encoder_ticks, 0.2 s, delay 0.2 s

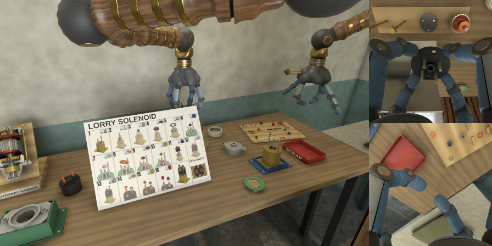R joints 61 98 -116 129 -101 65 -22, 504 -277 208, 0 0 -100, 2 -100 0, 26, tips 0 -23 163, 144 0 159, 0 22 163, -146 0 158. L joints 57 84 -101 111 -100 82 10, 626 284 229, 0 1 -100, 70 -71 -1, 64, tips 0 41 178, 41 0 178, 0 -43 179, -43 0 179. Torso joints 456. Base. Camera -191 553 569, 86 -28 -43, -32 -95 -3
2737,3157,726,3519,897,2786,1798,26,0,-23,163,144,0,159,0,22,163,-146,0,158,2700,3004,898,3313,909,2983,2162,64,0,41,178,41,0,178,0,-43,179,-43,0,179,456,0,0,2048

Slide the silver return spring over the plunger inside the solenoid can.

2736,3156,724,3520,893,2787,1802,26,0,-23,163,146,0,158,0,23,163,-145,0,158,2581,2995,925,3348,912,3012,2351,50,-1,26,171,21,1,171,-2,-21,170,-20,-1,170,457,0,0,2048
